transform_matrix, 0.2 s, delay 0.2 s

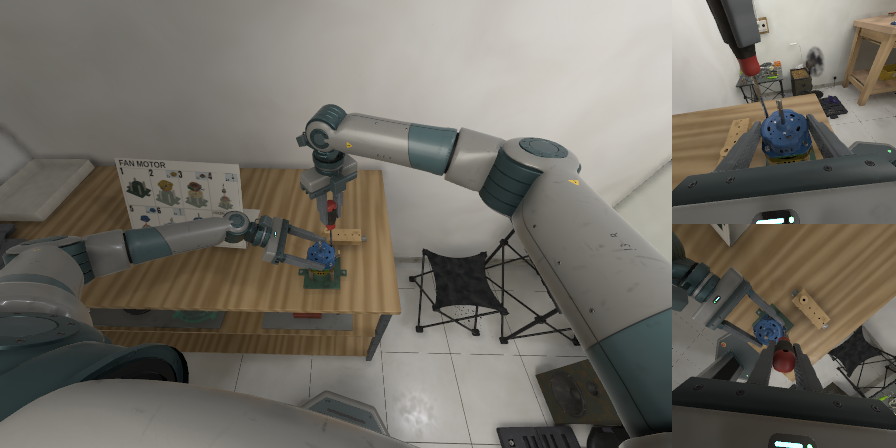R 569 168 1111, 1 0 -100, 79 -62 1, 31. L 531 188 973, 23 -85 -47, -97 -26 0, 83. Base. Head 16 51. Camera 129 25 1643, 61 18 -78, 28 -96 0
right matrix: 0.619 0.786 0.007 0.569 0.786 -0.619 0.000 0.168 0.004 0.005 -1.000 1.111; gripper: 0.031
left matrix: 0.117 -0.967 0.228 0.531 -0.453 -0.257 -0.854 0.188 0.884 -0.003 -0.468 0.973; gripper: 0.083
base: 0.000 0.000 0.000
head: 0.283 0.883

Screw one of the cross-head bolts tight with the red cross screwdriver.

right matrix: 0.965 -0.264 -0.004 0.569 -0.264 -0.964 -0.005 0.167 -0.003 0.006 -1.000 1.109; gripper: 0.000
left matrix: 0.118 -0.966 0.228 0.531 -0.453 -0.257 -0.853 0.188 0.883 -0.002 -0.469 0.973; gripper: 0.073
head: 0.285 0.883
